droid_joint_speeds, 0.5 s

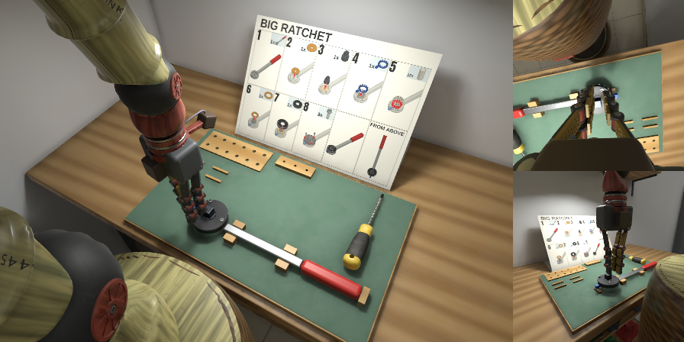R joints -18 -14 37 133 -1 24 -149, 293 85 106, 0 -1 -100, 20 98 -1, 16. Torso joints 258. Camera 18 -244 654, 56 35 -75, 47 -88 -6

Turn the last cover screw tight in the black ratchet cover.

[-0.04, 0.09, 0.11, -0.03, 0.01, -0.18, -0.22, 0.88, 0.000]
